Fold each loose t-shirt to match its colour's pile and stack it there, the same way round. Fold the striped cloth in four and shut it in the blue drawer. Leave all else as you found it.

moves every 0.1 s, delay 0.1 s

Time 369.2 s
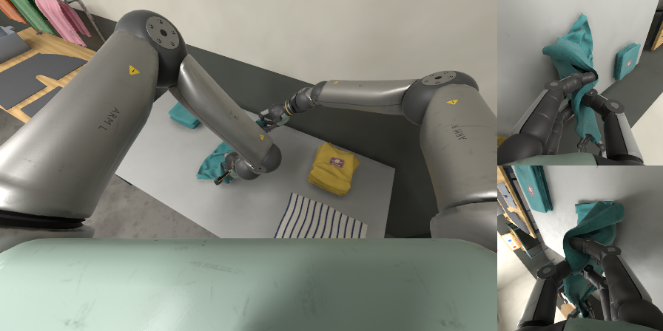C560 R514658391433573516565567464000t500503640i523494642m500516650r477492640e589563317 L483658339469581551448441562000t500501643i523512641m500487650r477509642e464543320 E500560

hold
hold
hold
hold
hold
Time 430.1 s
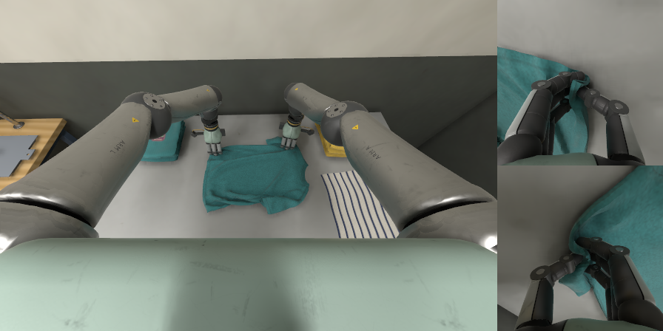C560 R548686383498600494476493403000t500496640i523503642m500513645r477503643e555581319 L463687375500599486499514599000t500503640i523498642m500487646r477498642e445577321 E500560

Lt500488494m500514496r500502500
Ri500498499 L499502497i500502499
Lm500515495r500502500
Rm500486496 Li500502499m500516495
Ri500497500 L500502496t500488493i500502500r500502499
Rt500512494r500498500
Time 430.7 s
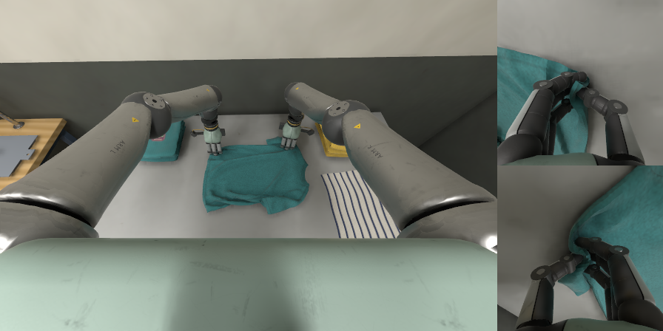C560 R548686383498600493476493403000t500496640i523502642m500513646r477502642e555581319 L463686375500599486499514599000t500502640i523501642m500486646r477499642e445577321 E500560

Lr500502499
Ri500497499r500497500 Lt500487493
Rt500513494r500497499
Rt500513493m500485495
hold
Rt500514493m500484495r500497499 Li500501500r500502500
R501503494i500497499 L499502496501500500500
R502505491502500499500 L498502495503500501500m500517494
R501498493506498499500 L498497495507500501500i500502499r500502499
